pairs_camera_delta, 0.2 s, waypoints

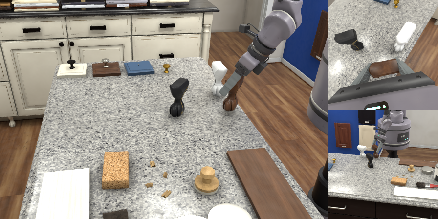R 212 -74 1057, -41 62 67, 56 -42 72, 76. Camera 563, 2 -86 -51

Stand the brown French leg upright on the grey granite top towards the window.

position x=+0 y=+8 z=+5 rotation rx=+0.0 ry=-0.1 rz=+0.0 grip=-2
